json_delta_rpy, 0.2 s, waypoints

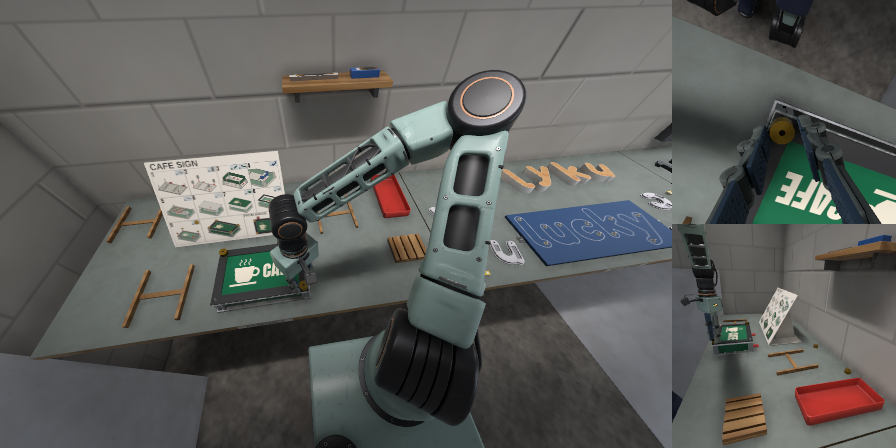R 286 178 89, 0 2 -100, -61 79 2, 33. Base. Head -8 50. Camera -4 124 690, 63 -9 -77, -15 -99 0

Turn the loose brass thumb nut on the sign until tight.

{"arm": {"position": {"x": -0.8, "y": 0.0, "z": -0.1}, "rotation": {"roll": -0.1, "pitch": -0.2, "yaw": 0.7}}, "base": {"forward": 0.0, "left": 0.1, "turn_left": 0.0}}
